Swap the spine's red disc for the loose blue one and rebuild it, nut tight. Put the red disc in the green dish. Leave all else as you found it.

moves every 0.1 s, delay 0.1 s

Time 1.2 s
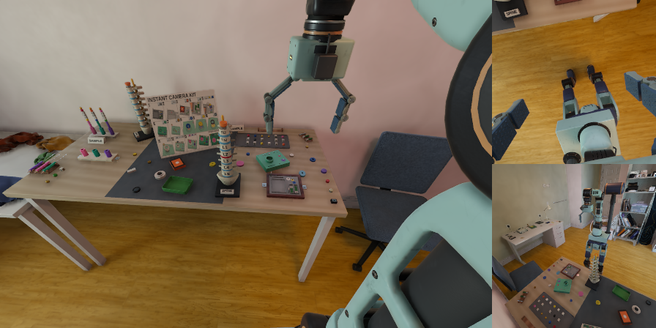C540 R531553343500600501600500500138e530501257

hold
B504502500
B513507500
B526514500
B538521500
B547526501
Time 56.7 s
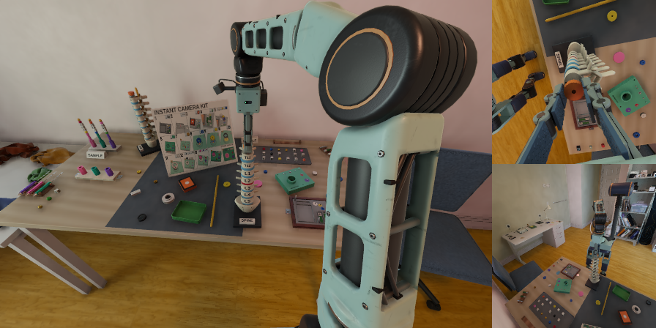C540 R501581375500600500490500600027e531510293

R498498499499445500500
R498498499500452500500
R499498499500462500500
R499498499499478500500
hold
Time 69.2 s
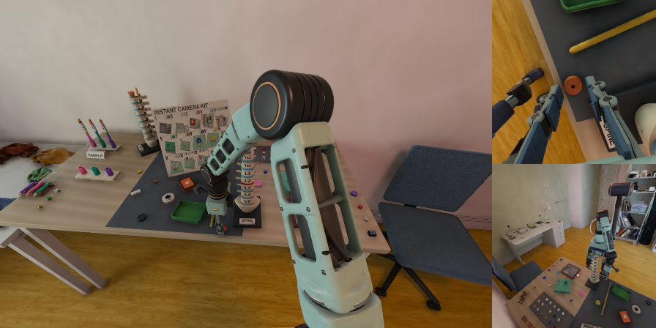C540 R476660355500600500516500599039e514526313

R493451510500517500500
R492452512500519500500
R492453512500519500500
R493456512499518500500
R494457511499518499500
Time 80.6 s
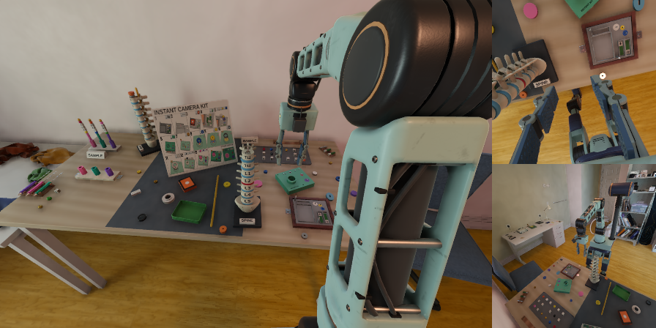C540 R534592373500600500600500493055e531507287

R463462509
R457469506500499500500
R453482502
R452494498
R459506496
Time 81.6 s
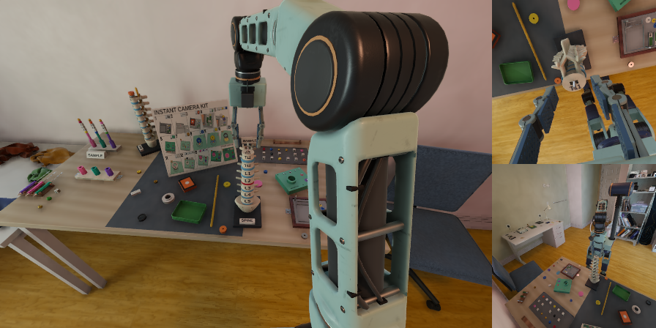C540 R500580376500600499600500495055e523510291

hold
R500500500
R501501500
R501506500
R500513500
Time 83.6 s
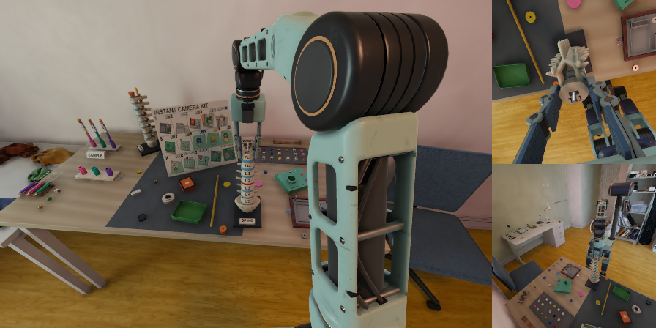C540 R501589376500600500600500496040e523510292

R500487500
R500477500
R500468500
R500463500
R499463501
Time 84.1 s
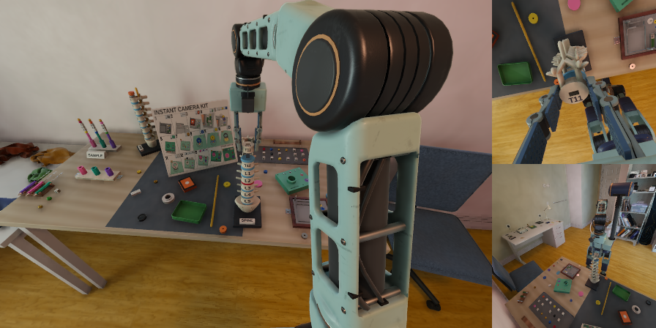C540 R501580376500600500600500496040e523510291

R500467501
R500474500
R500482500
R500489500
hold
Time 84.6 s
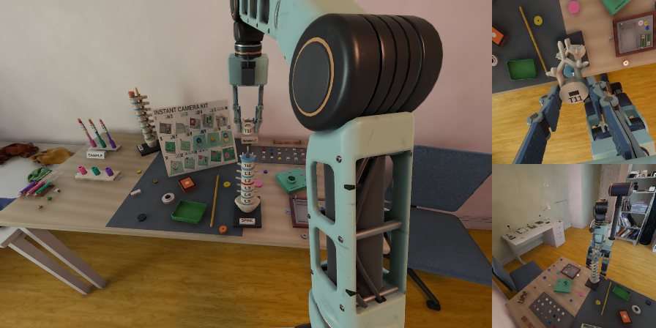C540 R501565376500600500600500496040e522510292

R500499500
hold
hold
R506505501500501500500
R513511501500502500500
R524519502500503500500
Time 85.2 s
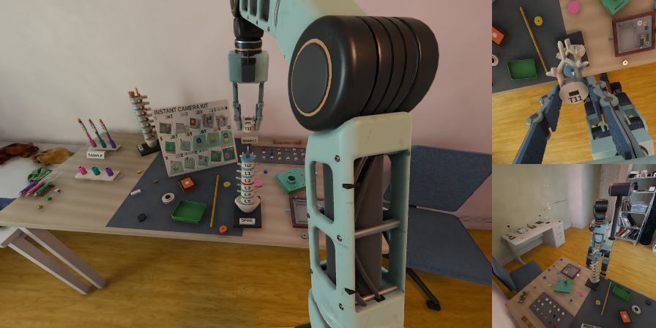C540 R501564376500600500600500496040e523510293

R534526503500503500500
R540533503500503500500
R542535503500503500500
R541536501500503500500
R541537500501503500500
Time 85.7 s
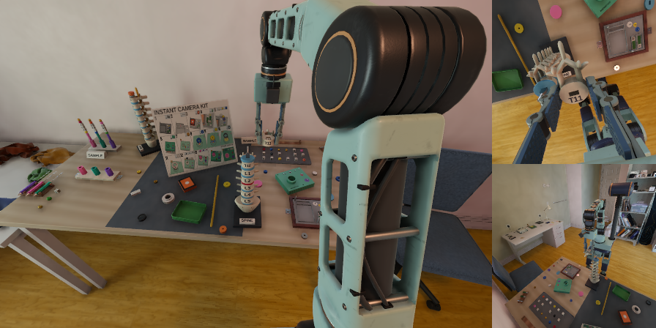C540 R519579377500600500600500490040e528509290

R539537498501503500500
R539537497
R540537497500502499500
R540537498500503499500
R540537498500503500500
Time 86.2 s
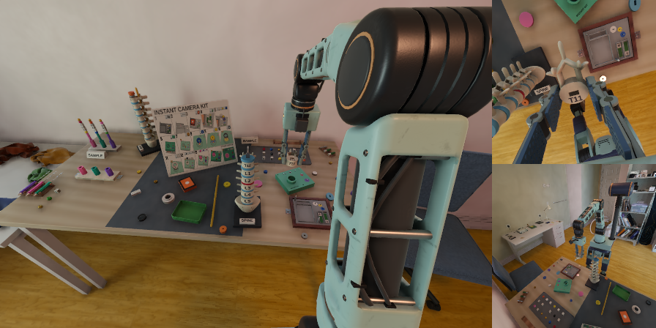C540 R541599376500600500599500486040e533509291

R541537498500502500500
R541535500500502500500
R542536500500502499500
R542535501501502499500
R542535501501502500500
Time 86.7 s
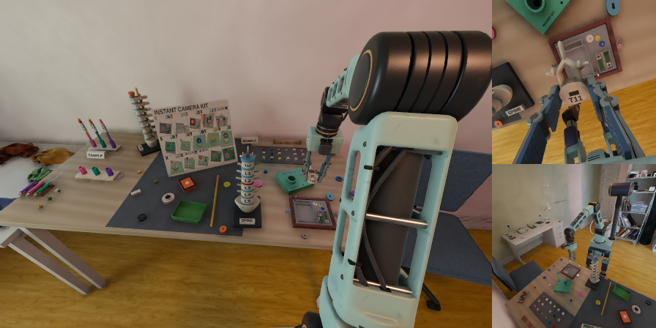C540 R563619375500600499598500481040e541514299

R542535501500502500500
R542535502500502499500
R541535502501502499500
R541534502501502500500
R541534502
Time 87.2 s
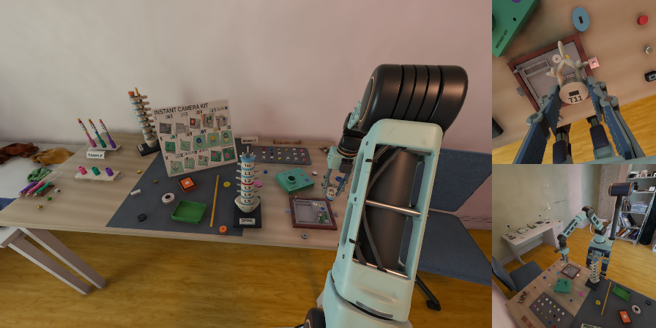C540 R586638376500600500597500477040e552524309

R541534502500501499500
R537532502501501499500
R530527502501501499500
R523523502
R517521502500501500500
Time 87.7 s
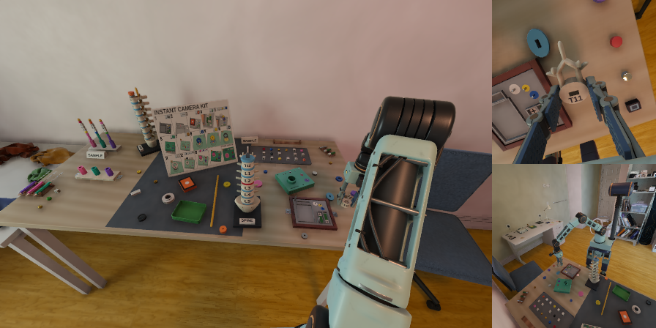C540 R606655376500600500597500475040e565537316

R510520501
R503519500
R500515500501500499500
R499510499
hold
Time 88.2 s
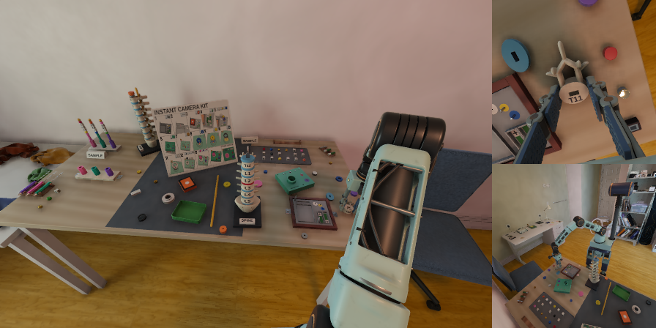C540 R611666377500600500597500475040e570545319

hold
R500502500
R500501500500500500514
hold
R500500500
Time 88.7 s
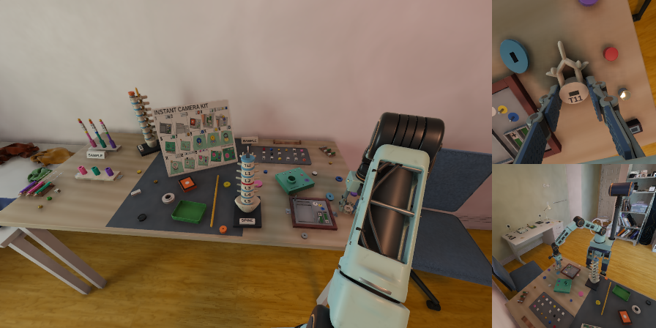C540 R611666377500600500597500475041e570545320

hold
R500498500
R500492500
R499484500
R494476499
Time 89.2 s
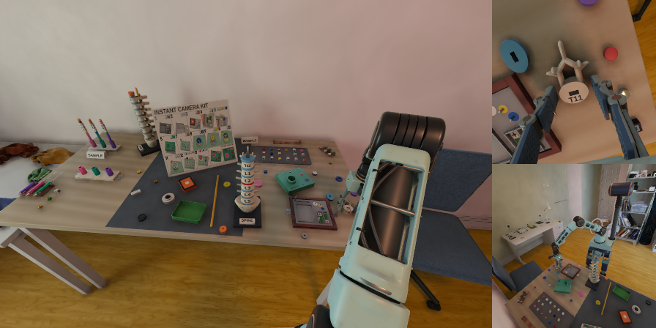C540 R611665377500600500597500475054e569544319

R486471497499500500506
R474466496
R464464496
R459464496500499500500
R458464496
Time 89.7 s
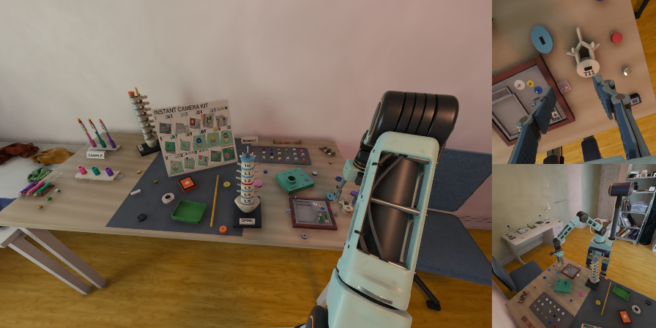C540 R601649376501600500597499475060e561532313

R459464497
R459464499499499501500
R459464502499498501500
R460463503
R461462504500498500500
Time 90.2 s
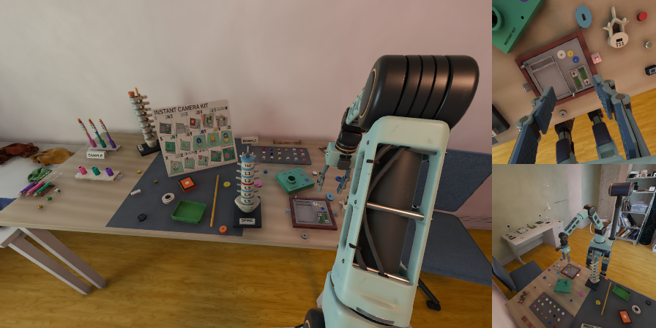C540 R578629375500600500597500477060e547519304

R461461505500498500500
R462461506499498501500
R463460508499497501500
R464460509500497500500
R463460509500497500500
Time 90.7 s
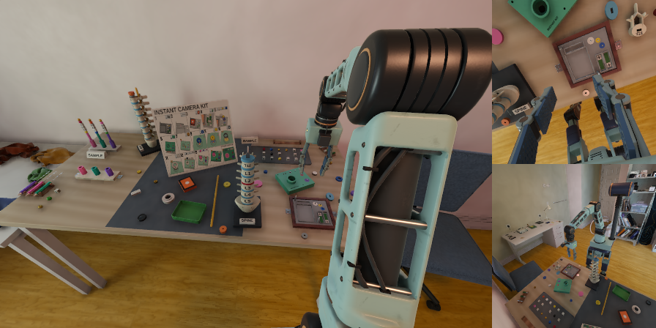C540 R559610377500600500598500480060e538513297

R463460509500497500500
R464461508500497501500
R462461507500497501500
R459463504499496500500
R456468501499496500500
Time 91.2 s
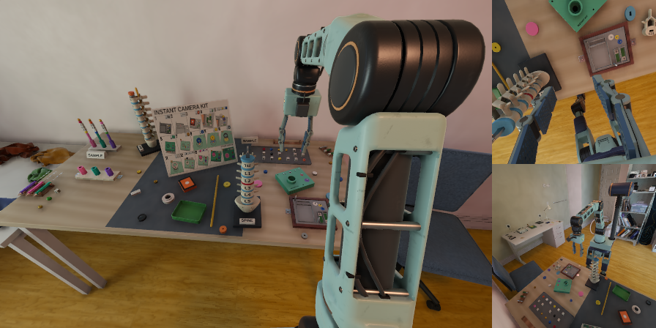C540 R537586382500600500599500486060e532511295

R453472498500497500500
R453481493500497500500
R454490488500497501500
R457504486500497501500
R463514486500498500500
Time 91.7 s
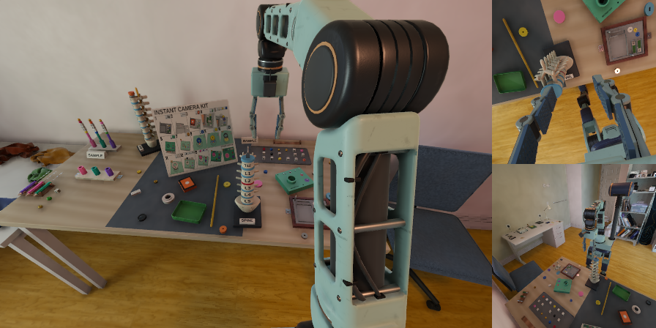C540 R513574380500600500600500493060e525511294

R476522490500498500500
R486526494
R495522497500499501500
R498514499
R500506500
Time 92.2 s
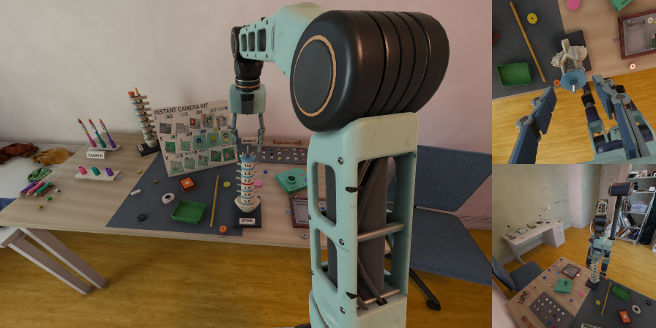C540 R501584376500600500600500496060e522510291

hold
hold
R501505500
R500510500
R500513500
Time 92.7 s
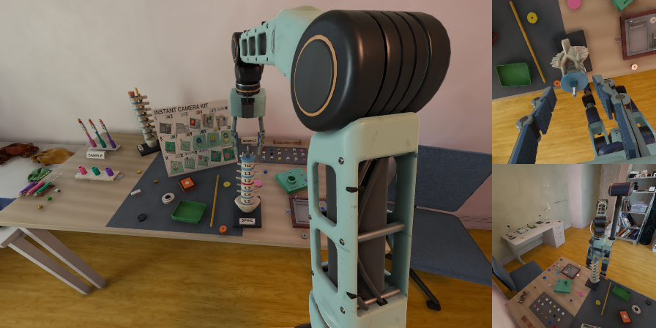C540 R501586376500600500600500496060e522510291

R500513500
R500510500
R500506500
hold
R500501500
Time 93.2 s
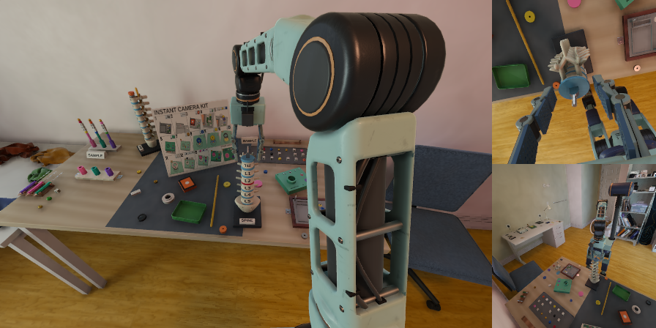C540 R501592376500600500600500496060e522510292

R500500500500500500480
hold
hold
hold
hold
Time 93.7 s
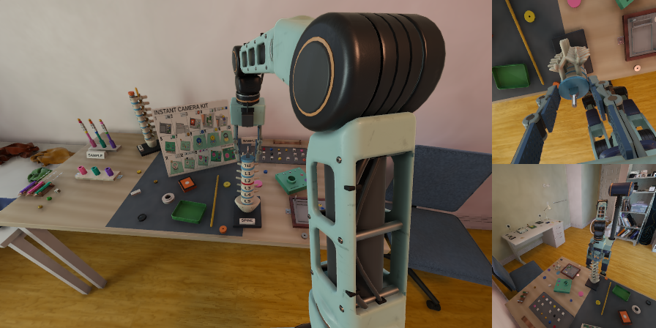C540 R501592376500600500600500496047e522510292

R500500500500500500492
R500499500
R500494500
R500486500
R500475500
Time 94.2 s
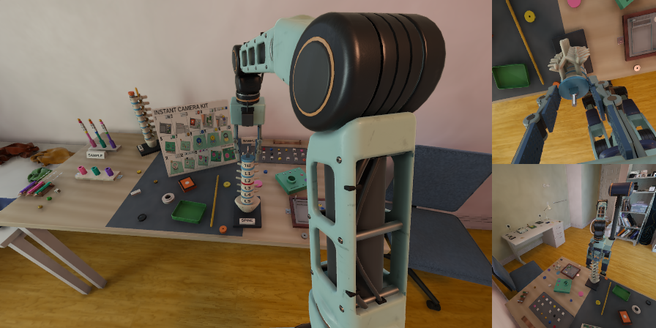C540 R501591376500600500600500496046e522510291

R500465501
R500460501
R500461500
R500465500
R500471500
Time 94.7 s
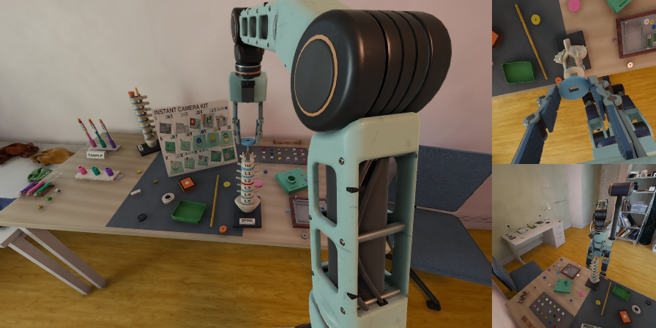C540 R501573376500600500600500496046e522510291

R500480500
R500488500
R500495500
hold
hold
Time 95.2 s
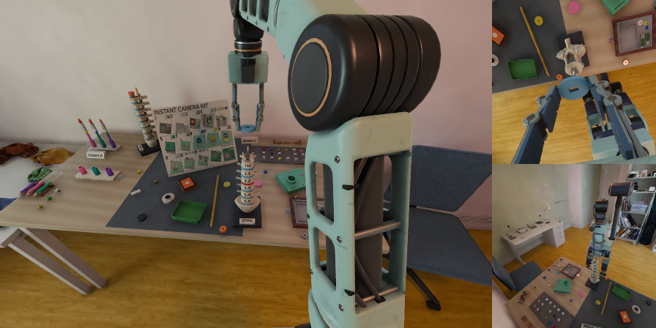C540 R501563375500600500600500496046e522510292

R505505501
R513510501500501500500
R524519502500502500500
R533526503500502500500
R539532503500502500500
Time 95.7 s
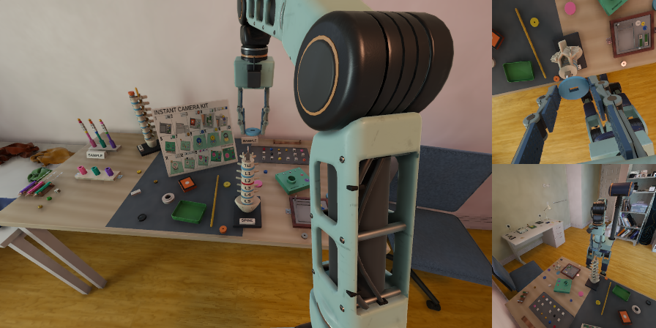C540 R506568376500600500600500494046e524510291

R541533502500503500500
R543534501500503500500
R542534501500502500500
R542534500500502500500
R542534499500503499500
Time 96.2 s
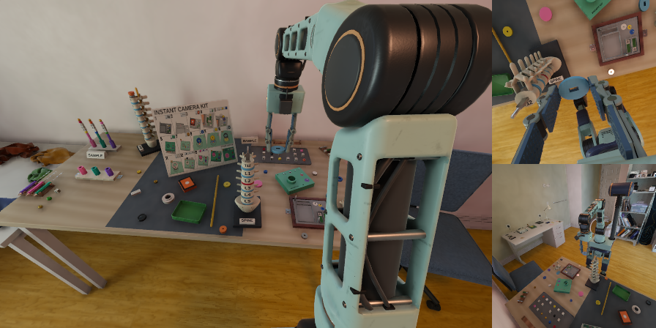C540 R528586377499600500600500490046e530509290

R542534498501503499500
R543534498501503499500
R543534498500503500500
R542534499500503500500
R542534499
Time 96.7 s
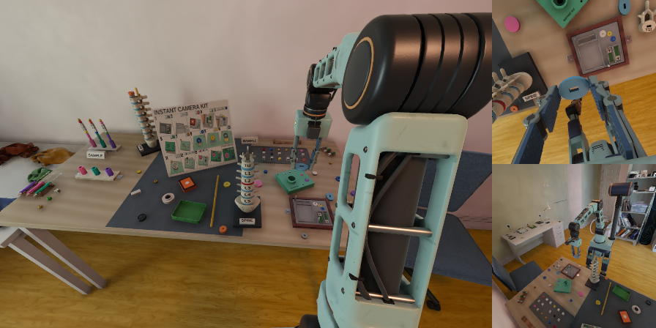C540 R548602376500600500599500485046e536511293

R541533499500502500500
R541533500500503500500
R543534501
R542533502501502499500
R541533502501503499500
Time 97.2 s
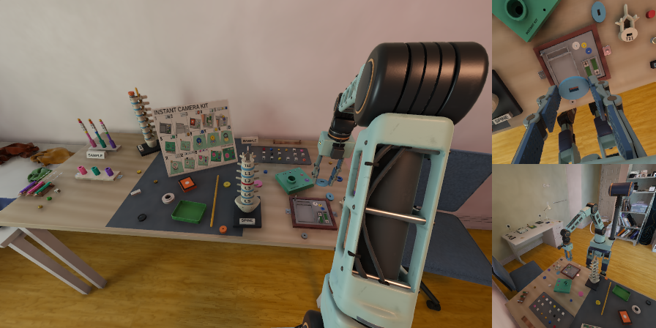C540 R574623375499600499598501480046e545517302

R541534502
R542534502500502500500
R541533502
R538532502501502499500
R533529502
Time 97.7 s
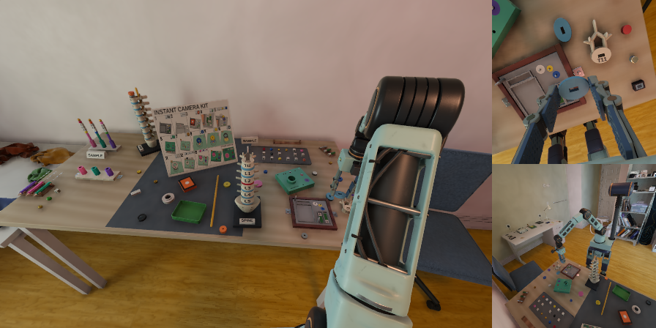C540 R596641376499600499597501477046e558528311

R528525502
R522521501
R516519501500501500500
R508518501
R502518500
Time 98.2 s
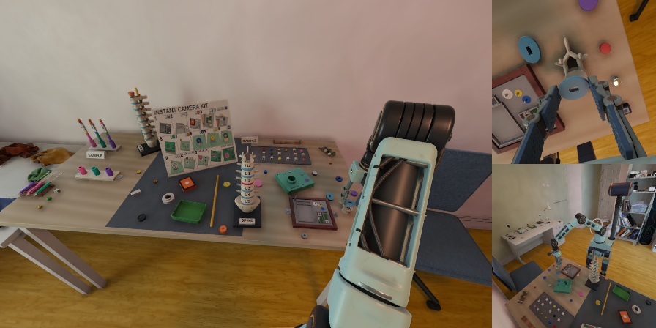C540 R611655377500600499597500475046e567539317

R499515500
R499510500
hold
R500502500
hold
